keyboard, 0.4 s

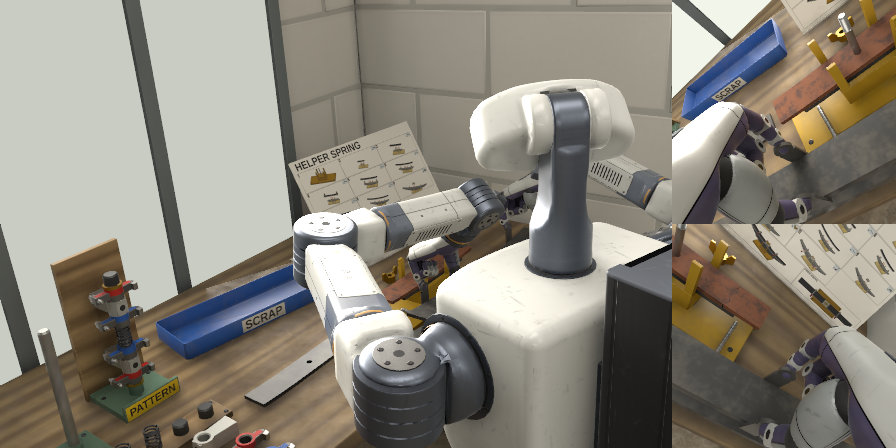R 348 676 1534, 0 100 -1, -75 1 66, 31, tips 14 16 124, 15 79 125, 6 45 63, -10 42 56, -22 42 51. L 131 678 1283, 0 100 -1, 76 -1 -65, 31, tips 17 -15 124, 17 -78 125, 6 -45 63, -10 -43 56, -22 -42 51. Base. Camera 1598, -3 38 92, 100 9 0

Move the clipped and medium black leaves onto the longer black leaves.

R> d1 f23 s1 x15 L> d1 f23 x15
